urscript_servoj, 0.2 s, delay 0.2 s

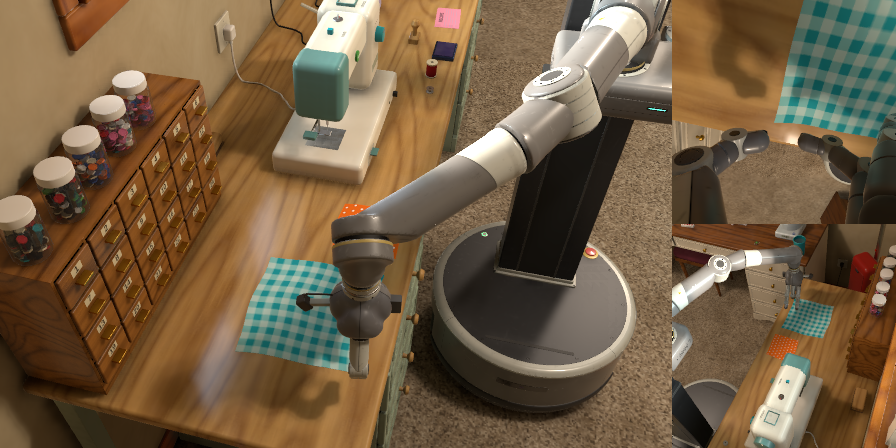R joints 13 86 -59 38 36 90 96, 721 -372 57, -1 0 -100, -98 -20 1, 32, tips 0 -29 158, 30 121 160, 0 26 160, -30 125 157. Torso joints 802. Camera 1350 -233 1022, -68 -19 -71, -26 97 -1
servoj([0.2219, 1.4954, -1.0346, 0.6673, 0.6226, 1.5656, 1.6724])
rq_move(202)
set_thumb([0.000, -0.029, 0.158])
set_index([0.030, 0.121, 0.160])
set_middle([0.000, 0.026, 0.160])
set_ring([-0.030, 0.125, 0.157])
set_torso([0.802])

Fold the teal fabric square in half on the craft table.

servoj([0.2339, 1.5065, -1.0360, 0.6366, 0.6288, 1.5693, 1.7102])
set_index([0.030, 0.126, 0.156])
